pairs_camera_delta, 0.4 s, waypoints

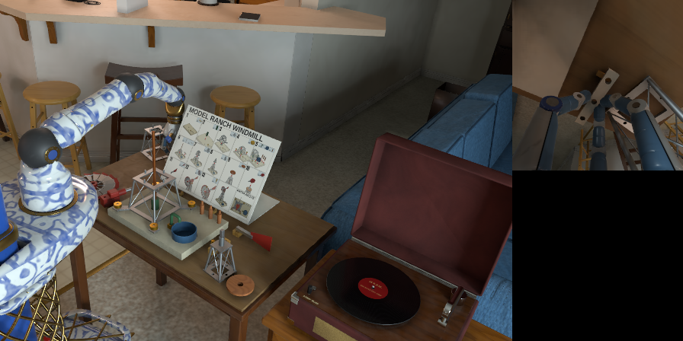R -327 -63 1970, -9 86 51, -79 -37 49, 12, tips 0 -19 147, 7 8 144, -8 8 144. Base. Camera 1009, 8 -86 -51

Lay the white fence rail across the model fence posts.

position x=-40 y=-78 z=-90 rotation rx=-1.5 ry=+16.3 rz=+9.4 grip=-12 thumb thumb_x=+0 thumb_y=+9 thumb_z=-4 index index_x=-3 index_y=-5 index_z=-2 middle middle_x=+3 middle_y=-5 middle_z=-2 | base forward=+0 left=+0 turn_left=+0.0
